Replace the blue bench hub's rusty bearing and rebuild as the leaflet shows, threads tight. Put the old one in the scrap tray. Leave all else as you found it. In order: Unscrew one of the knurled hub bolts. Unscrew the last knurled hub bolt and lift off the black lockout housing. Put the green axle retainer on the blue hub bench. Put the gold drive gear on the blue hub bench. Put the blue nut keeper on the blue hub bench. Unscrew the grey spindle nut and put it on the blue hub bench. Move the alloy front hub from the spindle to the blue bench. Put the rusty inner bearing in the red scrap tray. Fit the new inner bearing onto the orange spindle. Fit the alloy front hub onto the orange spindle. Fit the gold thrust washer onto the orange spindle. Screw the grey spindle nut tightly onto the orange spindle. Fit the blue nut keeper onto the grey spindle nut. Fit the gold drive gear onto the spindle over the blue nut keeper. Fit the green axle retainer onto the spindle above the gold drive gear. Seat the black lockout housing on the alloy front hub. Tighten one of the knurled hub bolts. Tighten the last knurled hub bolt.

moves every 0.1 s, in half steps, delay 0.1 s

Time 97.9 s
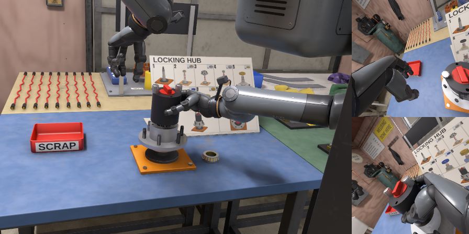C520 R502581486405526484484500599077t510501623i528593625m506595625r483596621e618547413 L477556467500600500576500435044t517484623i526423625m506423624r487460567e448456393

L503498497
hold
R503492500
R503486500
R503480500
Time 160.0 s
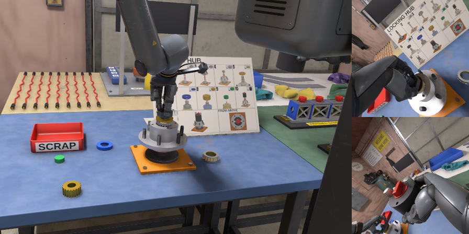C520 R597540511405526484484500599076t509501623i528593625m506595624r483596621e684485428 L502586485502600500532500405032t517479623i526430624m506430624r486457556e469462432

L503494497499392502500e485594490
Rt510542496r501493501 L501496498499392502500
L503496497499400502500
L504496498499414502500
L504496498499446502500
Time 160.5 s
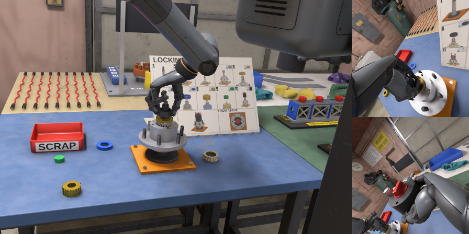C520 R598539511405526484484500599077t510501623i528593625m506595625r483595621e684485427 L502585485501600500596499474032t517479623i526430624m506430624r486457556e469482432

hold
hold
L501486498
L501474498
L501458498e493472499
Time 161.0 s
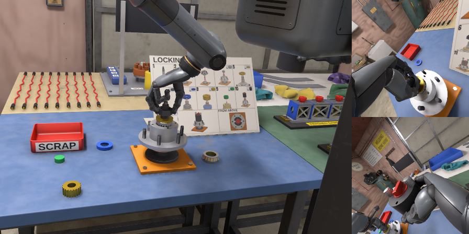C520 R598539511405526484484500599077t510501623i528593625m506595625r483595621e684485428 L503583485500600499599500489032t517479623i526430624m506430624r486457556e471485433

L500442497e488462495
L498432493e484456491
L496438483e480460486
L488480458500506500500e475480479
L480526434500514500500e469500469
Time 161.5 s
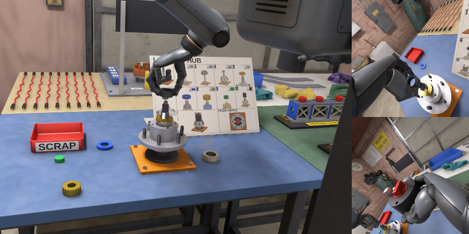C520 R598539512405526484484500599077t510501623i528593625m506595625r483595621e684485428 L502569483500600500599500488032t517479623i526430624m506430624r486457556e467476431

L476552417500516500500
Rt507542495r501495500 L474558413500516500500e458540447
L474562410500516500500e454568427
L474560413500516500500e455574413
L477562421500516500500e467574409
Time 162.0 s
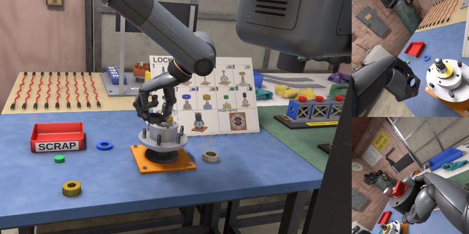C520 R598539511405526484484500599077t509501623i528593625m506595624r483596621e684485428 L496583461500600500596500473032t517479623i526430624m506430624r486457556e457484417

L480564431500516500500e478572411
L486566449e492568425
L490568465e504558451
L493570481e514556468
Rt510542496r501493501 L498570490e520554480
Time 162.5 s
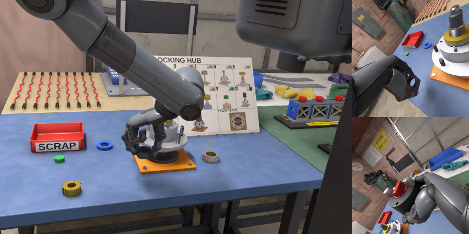C520 R598539511405526484484500599076t509501623i528593625m506595624r483596621e684485428 L491602446500600499594500465032t517479623i526430624m506430624r486457556e452502397

L500570494e522546495
L500568497e523538504
L498554499
L498538499e516528493
L500524497e512524486
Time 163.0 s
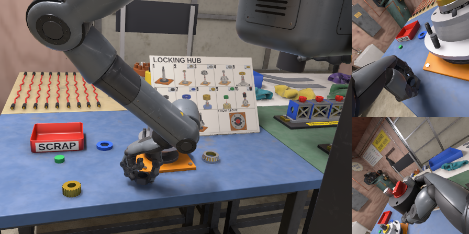C520 R598539511405526484484500599077t510501623i528593625m506595625r483595621e684485428 L491619446500600499594500465032t517479623i526430624m506430624r486457556e458515395

L501514498e509518486
L500506497
hold
L497502497500502500500
hold
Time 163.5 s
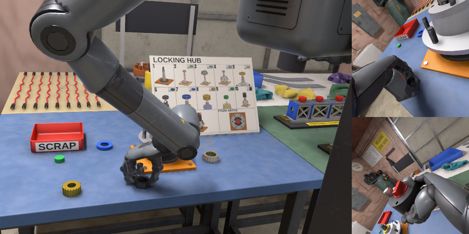C520 R598539511405526484484500599077t510501623i528593625m506595625r483595621e684485428 L492622446500600500594500465032t517479623i526429624m506430624r486457556e460518393

hold
L500502497t503472492i499515496m500512496
Lt501487498i499507499m500505499
L500500497t500501500i500499500m500499500
L500498497t500501500
L500492497t500501500i500498500m500498500
L498482499t500501500i500498500m500498500
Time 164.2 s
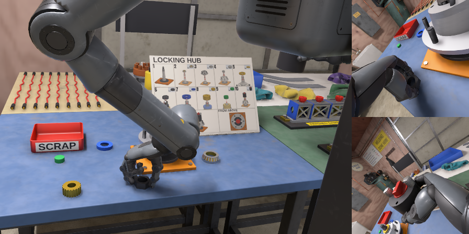C520 R598540511405526484484500599077t510501623i528593625m506595625r483595621e684485428 L491622446500600499593500464036t517481623i526428625m506428624r486457556e460518392

L498464499t500503500i500496500m500496500
L500450497t500509500i501491500m500491500r500501504
L500444500t500513500i501486500m500486500r500502506e481472497
L500444503t500516500i502483500m500483500r500503507e483470501
L502444510t500517500i501485500m500482500r500501506e486474504
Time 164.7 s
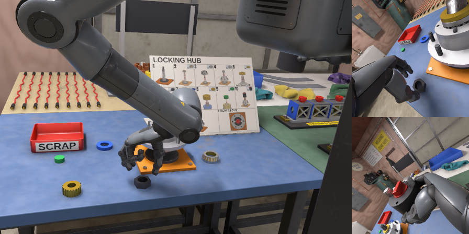C520 R598539511405526484484500599077t510501623i528593625m506595625r483595621e684485428 L491610446500600500593500464058t517491623i527416625m506417624r487459561e456513391

L506448515t500517499i502484499m500481500r500500504e489478504
L506456518503508497500t500515498i501487499m500485500r500499503e487476503
L505466519507518495500r500500502
L505468525508526494500t500504499i500496499m500496500
L507464532508530491500
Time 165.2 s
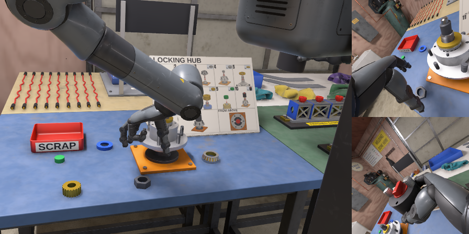C520 R598540511405526484484500599077t510501623i528593625m506595625r483595621e684485428 L493598451503600502590499456096t517513622i529395624m506394625r487460567e452506391

L511460540509532489500
Rt507542496r501495500 L511460549511534491500e486458501
L513460550511534491500e486458501
L513458550509534489500e489460501
L513458550509534489500e490464499
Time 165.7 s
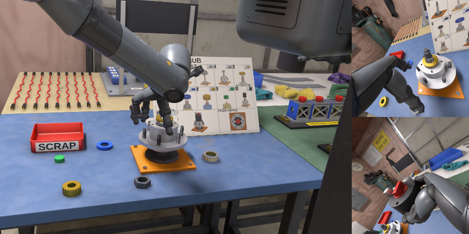C520 R598539511405526484484500599077t509501623i528593625m506595624r483596621e684485428 L496588463512599508574496432096t517513622i529398625m506393625r487460567e448495391

L510458550512534489500e493466502
L510458550512534489500
L510458550511532491500
L511462546509530489500
Rt510542496r501493501 L509474539508528491500
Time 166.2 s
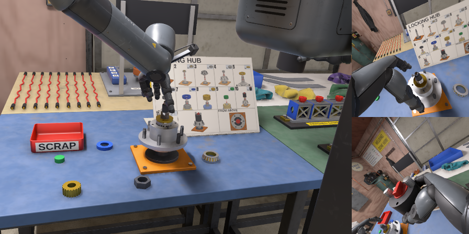C520 R598539511405526484484500599077t508501623i528592625m506595624r483596621e684485428 L500576479526596511545498411096t517513622i529398625m506393625r487460567e446486392

L505498528507520495500
L503524515504510495500
L502544504
L498554499e509540505
L500556497e512542505
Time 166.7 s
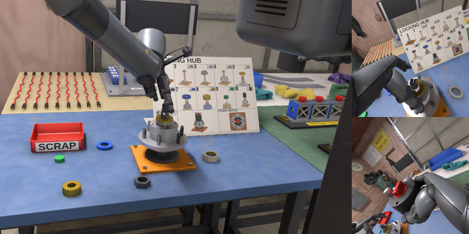C520 R598539511405526484484500599077t510501623i528593625m506595625r483595621e684485428 L502581484532594510533499406096t517513622i529398625m506393625r487460567e447489394

L500556497e513544500
L500556497e514546499
L500554497e514542499
L498540496
L498524496
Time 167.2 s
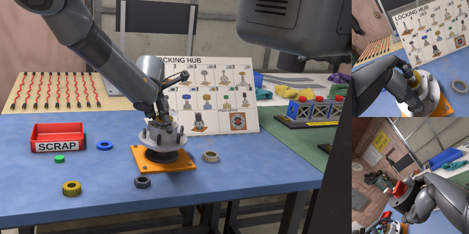C520 R598539511405526484484500599077t510501623i528593625m506595625r483595621e684485428 L502596484532594510533499406096t517513622i529397625m506393625r487460567e451500394

L500512497
hold
Li500496499
hold
Li500496499
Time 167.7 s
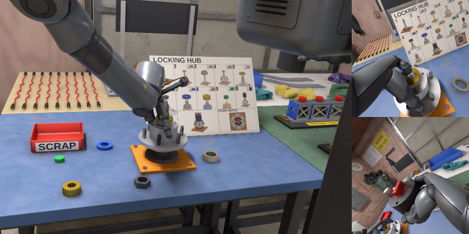C520 R598540511405526484484500599077t510501623i528593625m506595625r483595621e684485428 L502598484532594511533499406096t517513622i529396624m506393625r487460567e452503394

Li500499500
L502498501
L505498504
hold
hold
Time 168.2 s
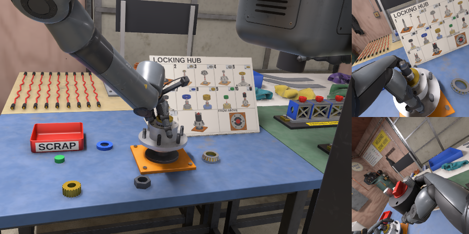C520 R598539511405526484484500599077t510501623i528593625m506595625r483595621e684485428 L502598485532594511533499406096t517513622i529394623m506393625r487460567e452504395

hold
Lt500495501i500504501m500501500
Lt500489502i499509502m500505500
Li499509501
Lt500492501m500505500
Lt500495500i500504500m500505500
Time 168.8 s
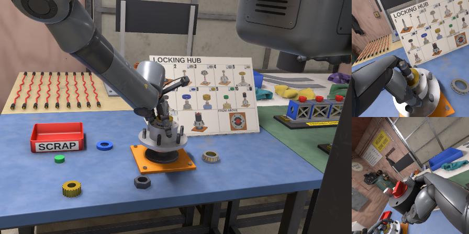C520 R598539511405526484484500599077t510501623i528593625m506595625r483595621e684485428 L502598485532594511533499406086t517503624i528403625m506397625r487460567e452504395

Lt500499500i500505500m500505500
Lt500502500i500505500m500505500
Li500499500m500505500
Li500499500m500505500
Lm500505500
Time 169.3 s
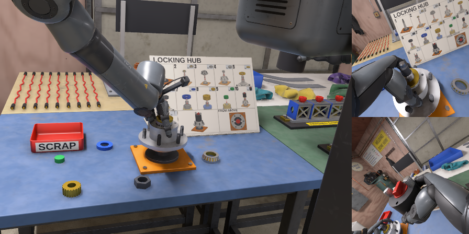C520 R598540511405526484484500599077t510501623i528593625m506595625r483595621e684485428 L502598485532594511533499406082t517504624i528405625m506405625r487460567e452504395

Lm500505500
Lt500489501i500506501m500505500r500500499
Lt501472501i499514501m500512499r500500497
Lt502458497i498521500m500520497
Lt503458496i499520500m500521497r500500497
Lt503458496i498521500m500522497r500500497
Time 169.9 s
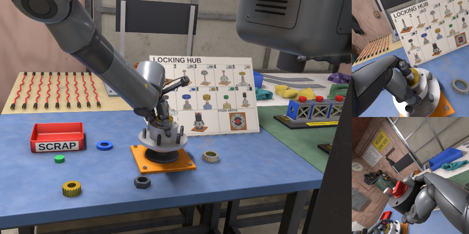C520 R598540511405526484484500599077t510501623i528593625m506595625r483595621e684485428 L502598485532594511533499406075t516499624i528407625m506407624r487460564e452504395

Lt504459495r500500497
Lr500500497
Lr500500497
hold
L498496499t504462497i498520500m500520498r500499497
L498494499t504463497i499519500
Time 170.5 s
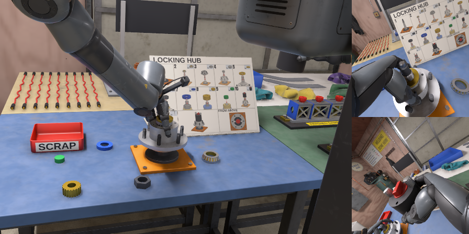C520 R598539511405526484484500599077t510501623i528593625m506595625r483595621e684485428 L502598485532594511533499406075t516499624i528407625m506407624r487460559e452504395

L501490498t504464497m500519498
L501486498t504465498i499518500r500499499
Rr501495500 L500482497
L498478499t504466498m500518498r500498499
L500478500t503465498i499517500m500517498
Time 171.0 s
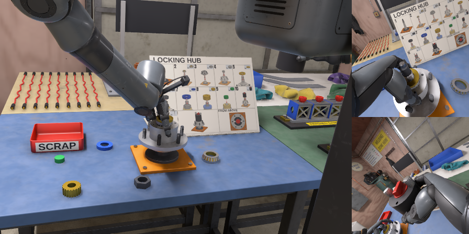C520 R597540512405526484484500599077t510501623i528593625m506595625r483595621e684485428 L502598485532594510534499406075t516499624i528407625m506408625r487458557e452503395

hold
hold
hold
L500484497
hold
Li499517500
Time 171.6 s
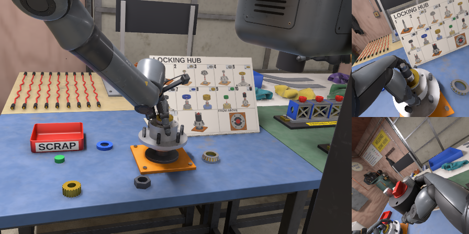C520 R597540512405526484484500599077t510501623i528593625m506595624r483596621e684485428 L502597485532594510534499406075t514500624i528408625m506408625r486457556e452502395

L500480497t505458496i499520500m500520497
L500472497i498521500m500521497
L498448496t505458495
L498436493e484456500
L500424494e486450504
L500418494e486444501
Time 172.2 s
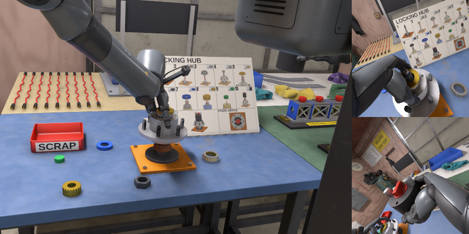C520 R597540512405526484484500599077t510501623i528593625m506595624r483596621e684485428 L502590485532594511534499406075t513499624i528408625m506408625r486457556e450497395

L501412496e484430500
L501412493e485426496
L500410494e490430494
L500412494e494444495
L498412493e492432485
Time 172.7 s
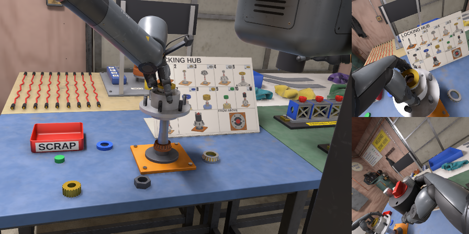C520 R597540512405526484484500599077t510501623i528593625m506595624r483596621e684485428 L502570485532594510534499406075t513499624i528408625m506407625r486457556e446481394

L491416489e495430481
L466442479502502501500e495446462
L439480464e494470442
L421502454e494482432
L413508451500502500500e497484432
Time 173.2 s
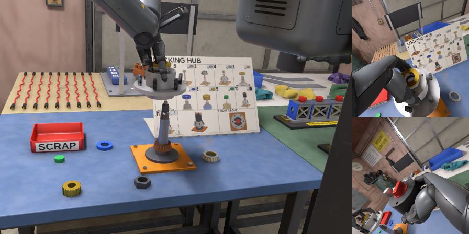C520 R598540512405526484484500599077t510501623i528593625m506595624r483596621e684485428 L495557482531594510533499406075t513499624i528408625m506407625r486457556e444469386

L415508452e500484438
L419508453e504486446
L424510457502502501500e505488454
L428518458
L436528462500502500500
